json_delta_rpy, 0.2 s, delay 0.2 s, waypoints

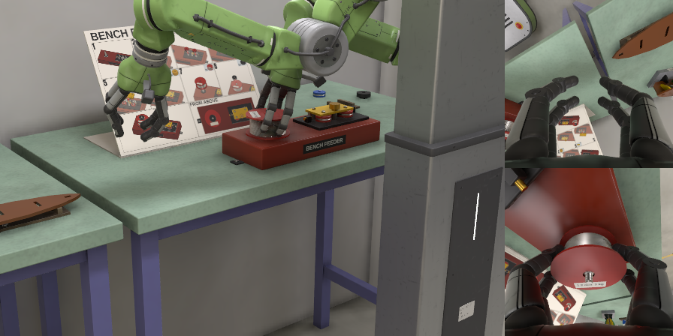R 326 90 77, 15 26 -95, -86 50 0, 70, tips 19 -43 146, 18 42 146, -18 45 146, -18 -46 146. L 243 480 157, 41 4 -91, 42 88 22, 30, tips 18 23 146, 18 -23 146, -18 -23 147, -18 23 147. Base. Camera -1003 1163 569, 75 -58 -33, -61 -79 0

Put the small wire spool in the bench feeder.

{"right": {"position": {"x": -0.3, "y": -0.2, "z": -0.7}, "rotation": {"roll": 0.1, "pitch": -0.3, "yaw": -0.5}, "grip": 0.79, "thumb": {"thumb_x": 0.0, "thumb_y": -16.2, "thumb_z": 0.1}, "index": {"index_x": 0.0, "index_y": 17.1, "index_z": 0.1}, "middle": {"middle_x": 0.0, "middle_y": 16.4, "middle_z": 0.1}, "ring": {"ring_x": 0.0, "ring_y": -17.6, "ring_z": 0.0}}, "left": {"position": {"x": 0.7, "y": -0.3, "z": 0.2}, "grip": 0.23, "index": {"index_x": 0.0, "index_y": 1.6, "index_z": 0.0}, "middle": {"middle_x": 0.0, "middle_y": 0.7, "middle_z": -1.3}, "ring": {"ring_x": 0.0, "ring_y": 0.1, "ring_z": 0.1}}, "base": {"forward": -0.3, "left": 0.0, "turn_left": 0.0}}
